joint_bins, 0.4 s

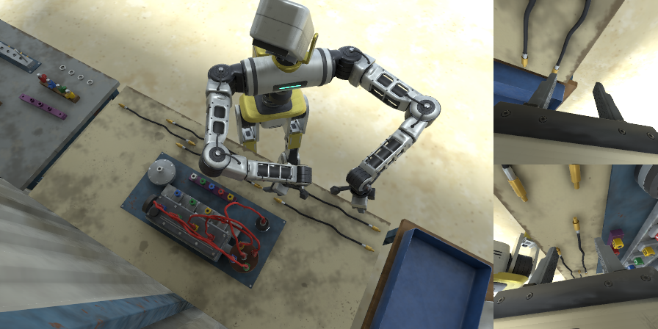R joints 94 17 -108 97 104 -98 25, 350 -101 113, -28 -38 -88, 80 -59 0, 60. L joints 98 35 -111 97 75 -87 -53, 494 221 122, 18 36 -92, -89 45 0, 60. Torso joints 466. Base. Camera 695 -262 1176, -38 7 -92, 18 98 1

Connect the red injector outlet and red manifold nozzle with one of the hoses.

121 86 113 56 141 110 97 139 116 92 116 60 100 150 86 139 126 128 128 128
